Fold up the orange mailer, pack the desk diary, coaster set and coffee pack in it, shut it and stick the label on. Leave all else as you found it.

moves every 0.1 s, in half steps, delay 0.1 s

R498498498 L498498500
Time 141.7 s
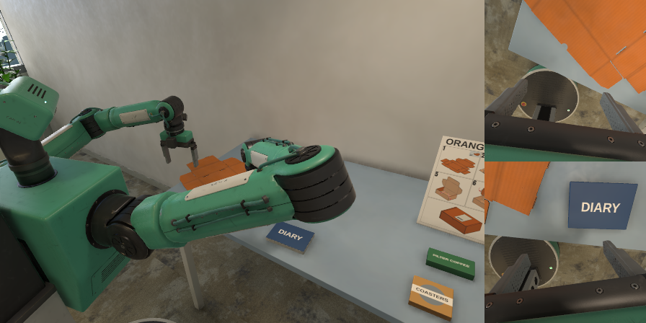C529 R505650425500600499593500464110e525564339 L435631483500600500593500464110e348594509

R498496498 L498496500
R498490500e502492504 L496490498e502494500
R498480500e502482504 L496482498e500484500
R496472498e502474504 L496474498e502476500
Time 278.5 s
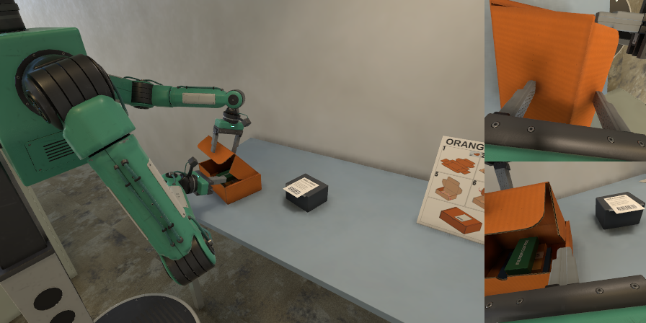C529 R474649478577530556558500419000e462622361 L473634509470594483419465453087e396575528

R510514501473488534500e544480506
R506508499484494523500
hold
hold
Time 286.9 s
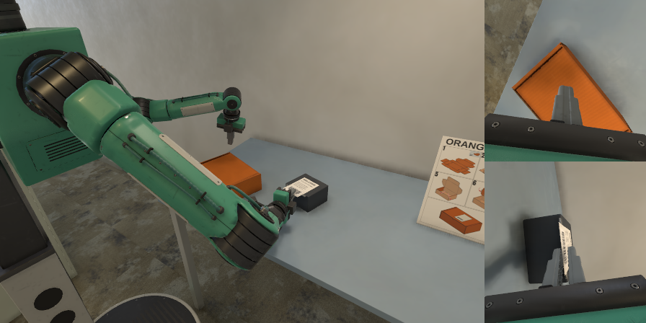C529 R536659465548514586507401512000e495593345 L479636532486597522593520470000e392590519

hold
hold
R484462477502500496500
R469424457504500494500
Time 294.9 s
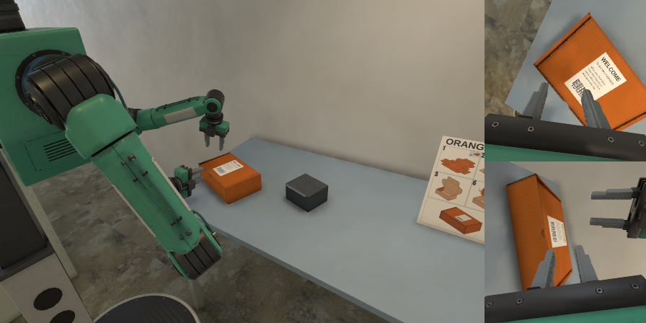C529 R451646489554519582518402511030e466620363 L463633520486597522593520470050e379600520

hold
hold
hold
hold
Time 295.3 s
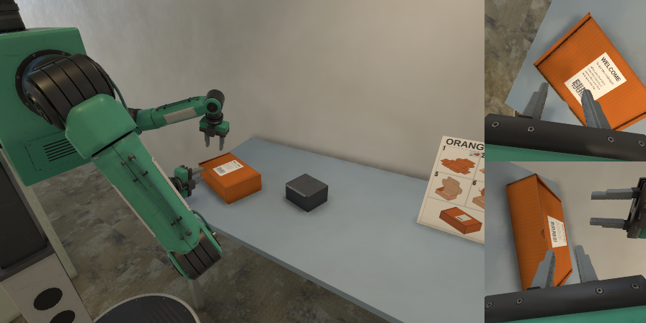C529 R451646489554519582518402511030e466620363 L463633520486597522593520470050e379600520

hold
hold
hold
hold
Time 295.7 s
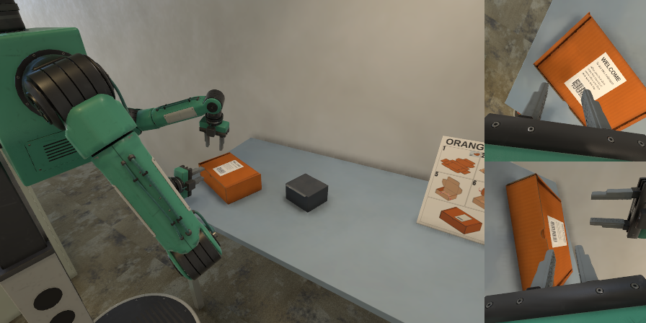C529 R451646489554519582518402511030e466620363 L463633520486597522593520470050e379600520

done
